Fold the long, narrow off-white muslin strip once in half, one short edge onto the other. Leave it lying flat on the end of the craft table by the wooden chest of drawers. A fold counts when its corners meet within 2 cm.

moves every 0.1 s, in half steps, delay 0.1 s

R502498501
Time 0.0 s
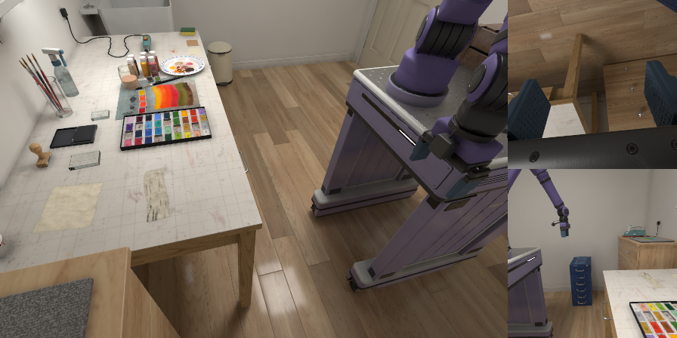C546 R594597344500600500525500403094e620466405

R487500507
R467504515
R440510524
R417514532500498500500
R404518537
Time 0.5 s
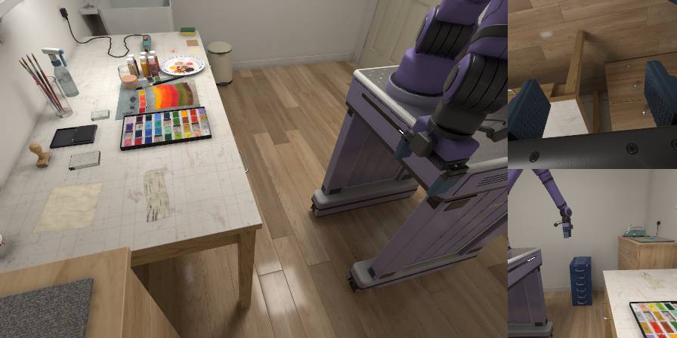C546 R584599348501600501525500403094e616467405

R403518540
R403518540501498502500
R402516538
R402518538
R400518538498498501500
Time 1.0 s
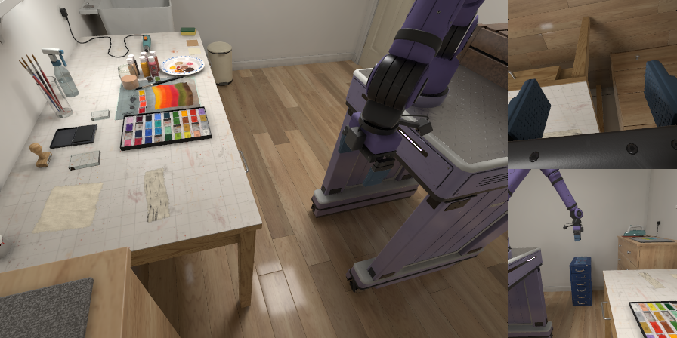C546 R557604358500600501526501404094e600471407

R400518538
R401518540
R404516537
R402516538501498502500
R400518538
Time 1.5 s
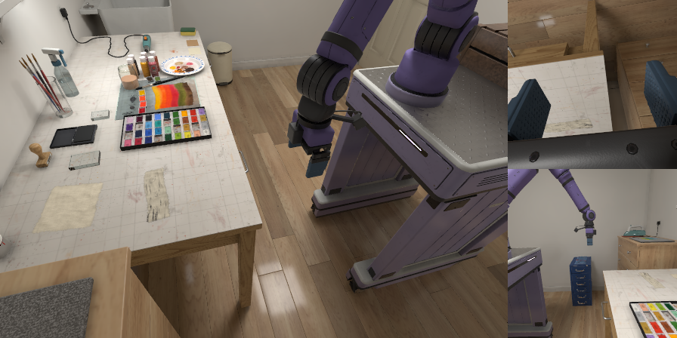C546 R530609368501600500527500404094e583479410

R400518538
R402518538
R402518538500498500500
R403518540
R401516540
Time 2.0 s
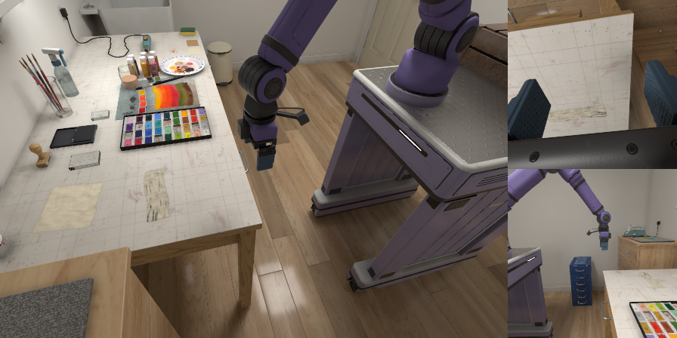C546 R503615378501600500529500404094e567489415

R402516538501498502500
R402518538
R417514532
R436510525
R460506514
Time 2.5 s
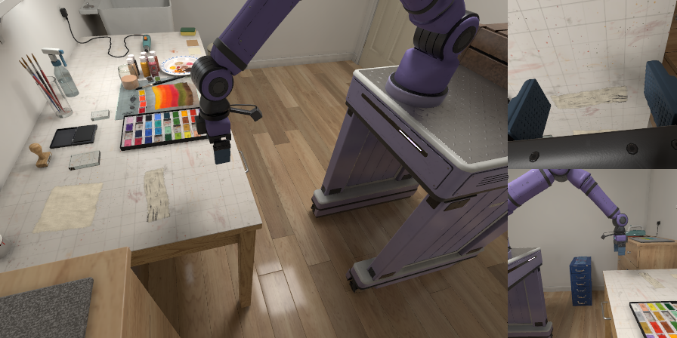C546 R478620387500600500530500405094e553503421

R485502506
hold
hold
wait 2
R504496499
hold
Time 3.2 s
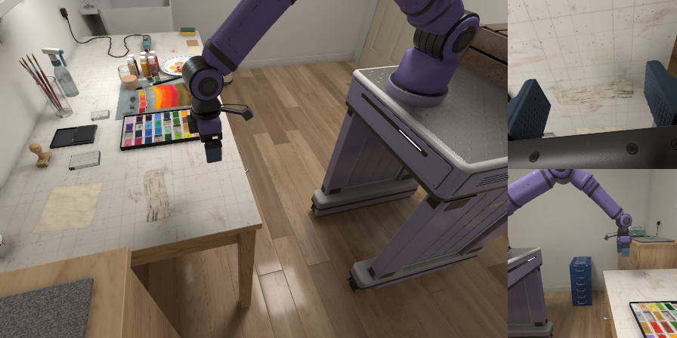C546 R474620388500600500530500405094e550507422

R504496499
hold
hold
R500500500498500501492
R485510498497500505500
R466524496498500509478
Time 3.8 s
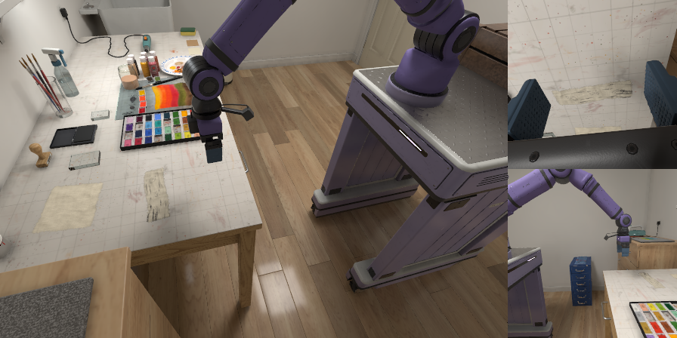C546 R474621388500600499530500405086e550507422

R444540492497498511500
R425548489494498516485
R416552489494500518500
R414550487495500520485
R414552485495500520500
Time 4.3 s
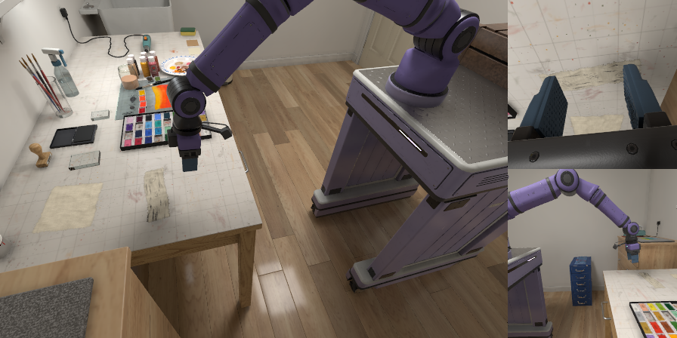C546 R455633385487599496531500405047e543522421

R414552487492500519486
R418556486492498519500
R423560489495498520500
R435566490496500516500
R450564492
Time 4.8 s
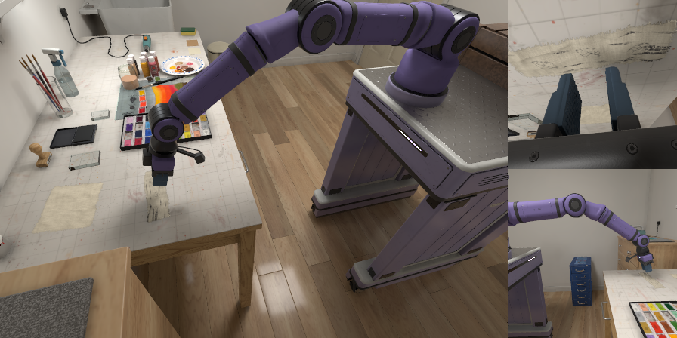C546 R433649382471595491531500405027e535550420

R470554495499500504500
R487540499
R496526499
R500520500
R502510499
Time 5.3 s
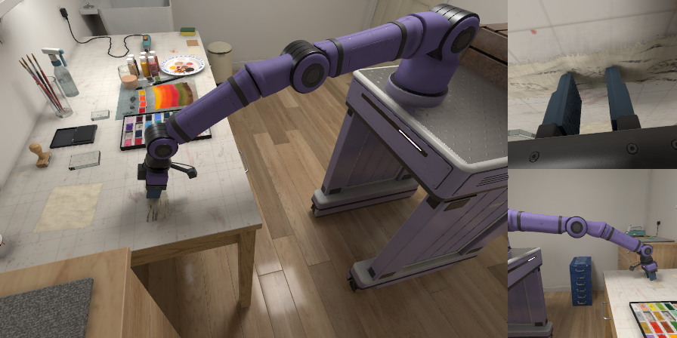C546 R427661381469595490531500405027e534576420

hold
hold
R502504501500500500490
R502504501500500500490
R502504501500500500491
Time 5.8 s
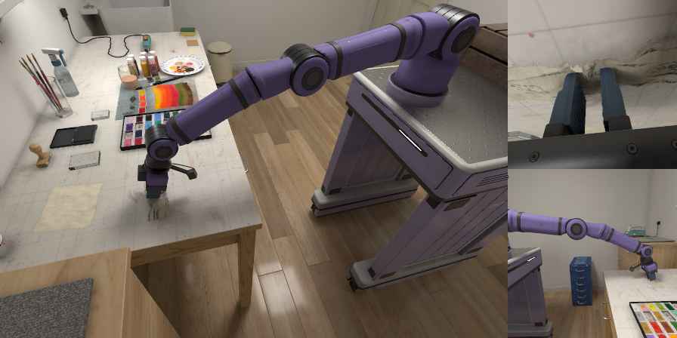C546 R427662381469595490531500405018e534578420

R502504501500500500491
R502502501500500500494
hold
R504500501500500500495
hold
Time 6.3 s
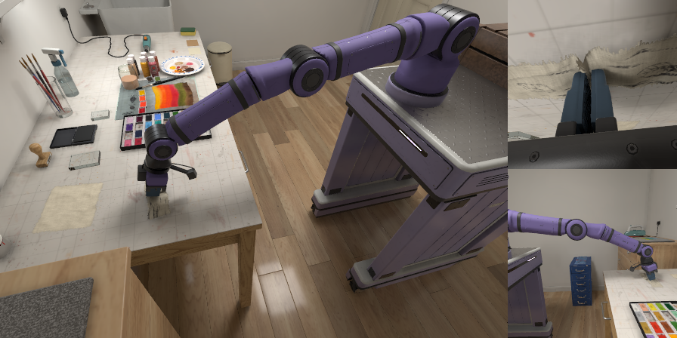C546 R427662381469595490531500405002e534579421

R504488501
R509474502
R514456505
R522444507
R527436508
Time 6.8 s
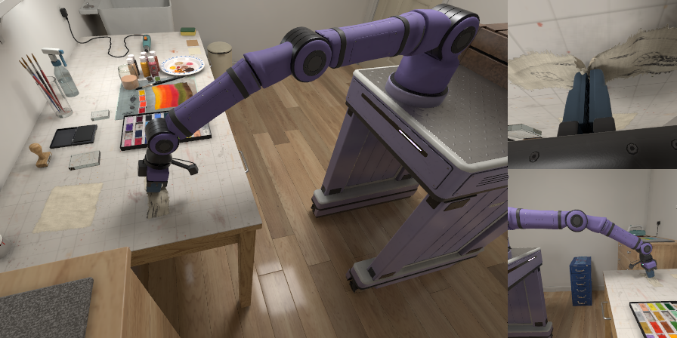C546 R429656382469595490531500405002e534568420

R529436507
R525438508
R520442507
R514452505
R507464502
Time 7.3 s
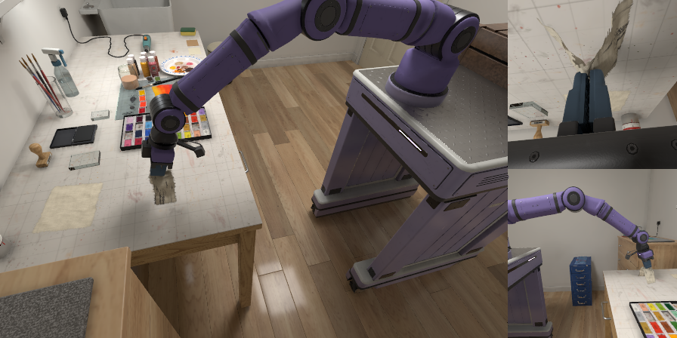C546 R435640383469595490531500405002e536543421

R504480501
hold
hold
hold
hold
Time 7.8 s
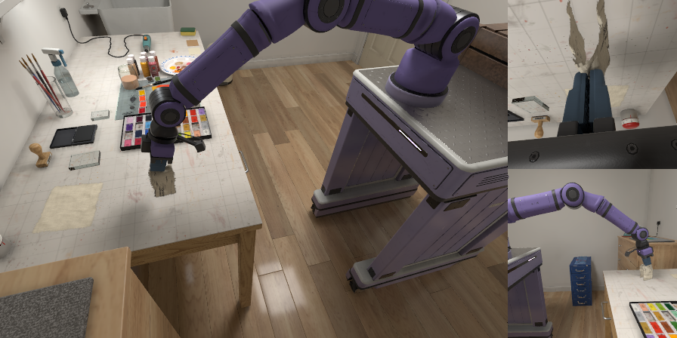C546 R436637384469595490531500405002e536539421

hold
hold
hold
hold
hold
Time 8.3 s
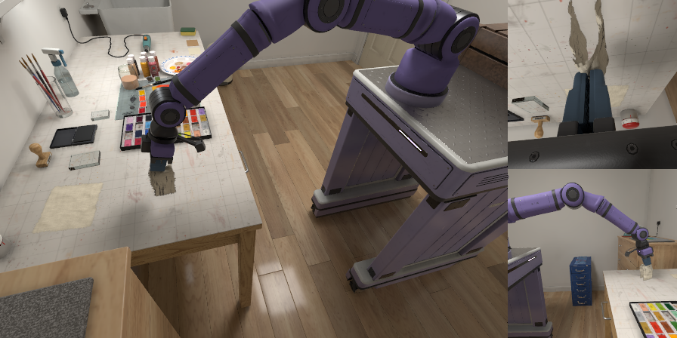C546 R436637384469595490531500405002e536539421

hold
hold
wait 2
R494498518493500498500
R488502540484500496500
R481514561476500494500
